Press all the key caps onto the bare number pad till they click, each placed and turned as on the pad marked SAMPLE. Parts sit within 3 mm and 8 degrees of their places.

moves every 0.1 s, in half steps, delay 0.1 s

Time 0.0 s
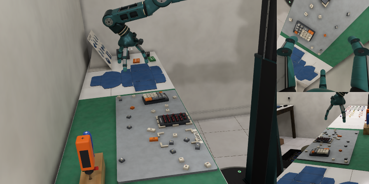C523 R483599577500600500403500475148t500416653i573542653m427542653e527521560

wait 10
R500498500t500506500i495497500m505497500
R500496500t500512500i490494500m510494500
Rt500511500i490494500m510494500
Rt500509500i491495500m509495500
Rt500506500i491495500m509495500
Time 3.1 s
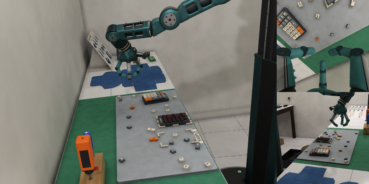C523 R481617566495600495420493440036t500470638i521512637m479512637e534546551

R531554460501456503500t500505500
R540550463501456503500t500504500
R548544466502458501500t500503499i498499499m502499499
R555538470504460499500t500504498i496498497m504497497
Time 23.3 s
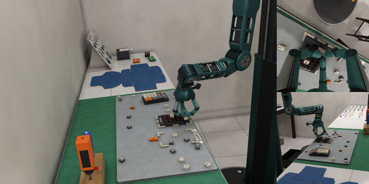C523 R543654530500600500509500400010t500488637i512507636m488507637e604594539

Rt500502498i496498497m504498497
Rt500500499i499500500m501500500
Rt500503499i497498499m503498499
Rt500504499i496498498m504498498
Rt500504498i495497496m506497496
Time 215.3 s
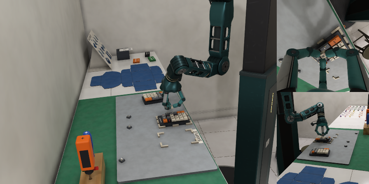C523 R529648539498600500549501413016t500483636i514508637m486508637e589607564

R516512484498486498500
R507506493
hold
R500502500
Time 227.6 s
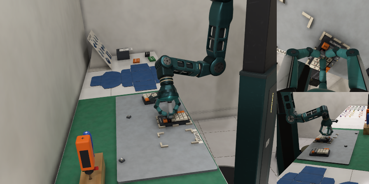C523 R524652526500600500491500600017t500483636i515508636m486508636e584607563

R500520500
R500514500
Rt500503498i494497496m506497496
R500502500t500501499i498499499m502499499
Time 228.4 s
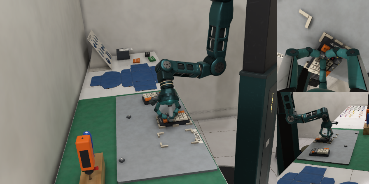C523 R524655526499600501491499600018t500482636i515509636m485509636e585607563

R500500500i502501501m498501501
R500492498i502501501m498501501
R501486496i502501501m498501501
R501488496
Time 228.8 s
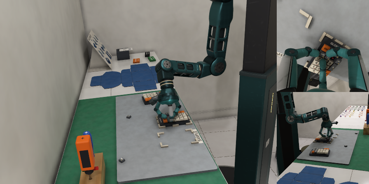C523 R524654526499600501491499600022t500481636i517510636m484509636e585607563

hold
hold
hold
R500500502498500498500t500505501i496497500m504498500
hold
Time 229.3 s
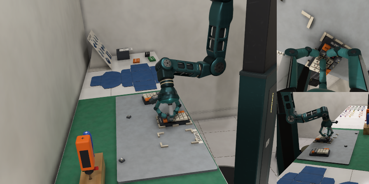C523 R524653525500600501491499600023t500481636i517510637m483510636e584607563

R500502500t500505500i495497500m504497500
Rt500504500i495497500m504497500
R500504500t500504500i495497500m504497500
R500506500t500500499i498499499m502499499
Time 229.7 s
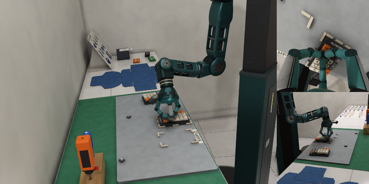C523 R524654525500600500491500600010t500487637i512507637m488507637e584607563

R500510500t500503498i496497497m505497497
R500514500t500501499i499499499m501499499
R500516500t500503499i497498498m503498498
R500514500t500503499i495497498m504498498
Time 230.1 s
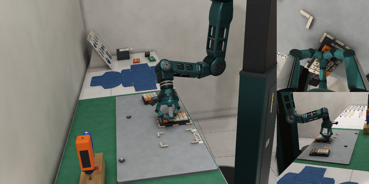C523 R524655525500600500491500600003t500490635i508505635m492505634e584607563

R502514500t500503498i494497497m505497497
Rt500503499
hold
hold
R489498509
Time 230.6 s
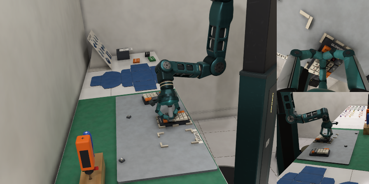C523 R524656525500600500491500600001t500492634i507504634m492505634e584607563

R471486518
R441476530500502500500t500498500i499500499m501499499
R420474541500504500500t500492501i506503501m495503501
R400476551500506500500t500488502i510506502m491505502
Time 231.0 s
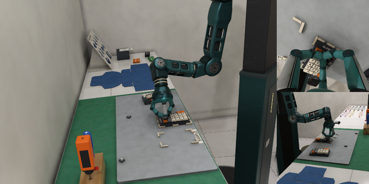C523 R516653530500600500491500600001t500491635i507504634m492505634e579606563

R389482557502506500500i510506502m491505502
R383488560502506500500
R385494559502506500500
R397500554500506502500
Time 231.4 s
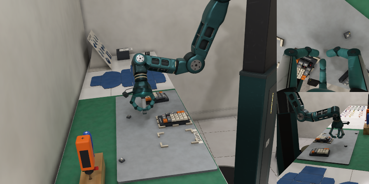C523 R493650541501600500496500600023t500480636i517510636m483510636e560601563

R415506547499506504500
R441510532
R465512517m499500500
R485510508502500500500
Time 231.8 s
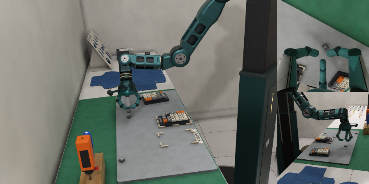C523 R477651550500600500499500600024t500479637i518510636m483510636e544592566

R495506503
R500502500
hold
hold
hold
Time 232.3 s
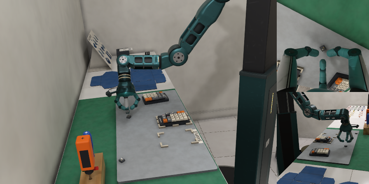C523 R476652551500600500499500600024t500479637i518510636m482510636e542591567

hold
R502522500
R502540500
R502544500
R500534500498500500500
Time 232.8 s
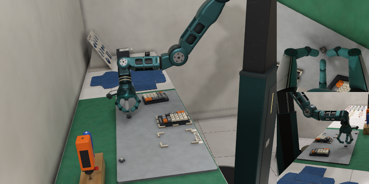C523 R476656551500600500499500600024t500479637i518510636m482510636e541591567

R500522500
R500512500
hold
hold
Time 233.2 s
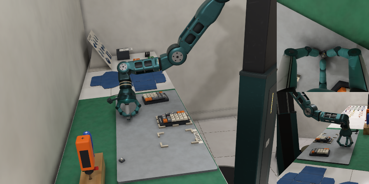C523 R476661550500600500499500600024t500479637i518510636m482510636e540590567

hold
Rt500505500i496498500m504498500
hold
Rt500505500i496498500m504498500
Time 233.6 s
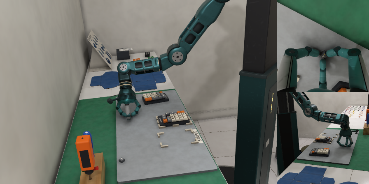C523 R476662550500600500499500600021t500482637i516509636m483510636e540590567

Rt500504500i496498500m504498500
Rt500500499i498499499m502499499
Rt500502498i496498497m505497497
Rt500503497i495497496m505497496
hold
Ri495497496m506497496
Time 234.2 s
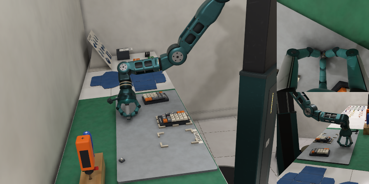C523 R476662550500600500499500600017t500484636i514508637m485509637e540590567

Rt500504497i494496495m506496495
Rm507496495
R502492500500492500500
R508478499500482500500
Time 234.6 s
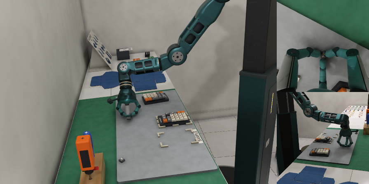C523 R476662550500600500499500600017t500484636i514508636m485509637e540590567

R521464493501462504500
R540460485505442511500
R553464481511424526500
R557474482516414543500
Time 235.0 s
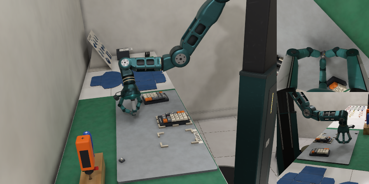C523 R482654549494600501467497595017t500484636i514508636m485509637e544592566

R553482483521410551500
R545488484525410554500
R538492487529408551500
R536494491534406543500
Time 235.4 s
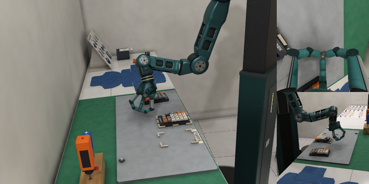C523 R491651545457590500425464555017t500484636i514508636m485509637e564602563

R536496491538402534500
R534496491541402526500
R531496492542402518500
R527494492545402510500
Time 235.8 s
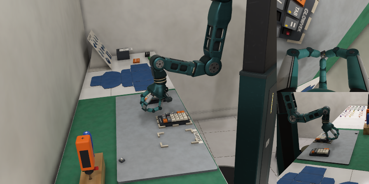C523 R497649543441580486422440485017t500484636i514508636m485509637e579606563

R527494492548400503500
R528496490549402495500
R530496490550404487500
R530496488551404481500
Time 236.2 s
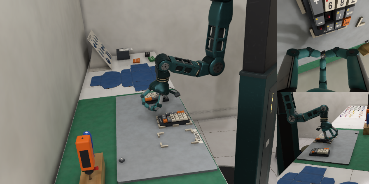C523 R504648541455586476457456421017t500484636i514508636m485509637e583606563

R534496485550404475500
R541498481549406468500
R549500479545414468500
R556502477535422468500
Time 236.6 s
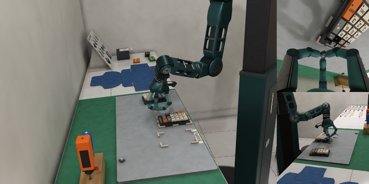C523 R512648538486598489516491402017t500484636i514508636m485509637e579606559

R553506479523436477500
R540512485510454489500
R525512493500472498500
R510508497498486500500
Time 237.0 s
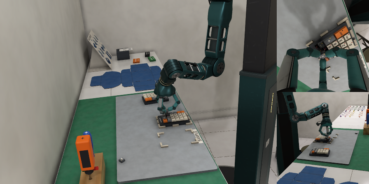C523 R522650535501600501554501416017t500484636i514508636m485509637e582606558

R502504500498494500500
hold
hold
hold
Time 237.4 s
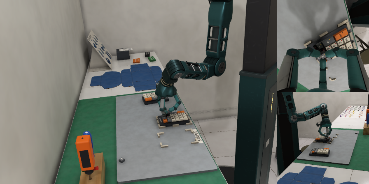C523 R523650535501600500557500418017t500484636i514508636m485509637e584606560

hold
hold
R500510500
R500520500
R500524500i494496496m507495494
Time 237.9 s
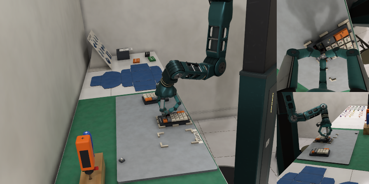C523 R523652535501600500557500418017t500484636i514508636m485509637e584606560

R500518500
R500512500
Rt500503498i495497497m505496496
Rt500501499i498499499m502499499
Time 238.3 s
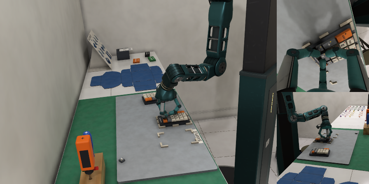C523 R523655535501600500557500418017t500484636i514508636m485509636e584606560

Rt500499500i501500500m499500500
Rt500498500i501501500m499501500
Rt500497500i502501500m498501500
Ri502501500
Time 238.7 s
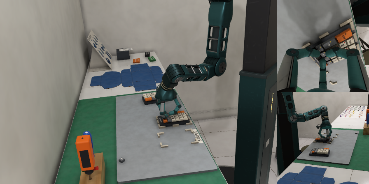C523 R523655535500600500557500418018t500482636i515509636m485509636e584606560

hold
R502494500
R502488498
R502490498
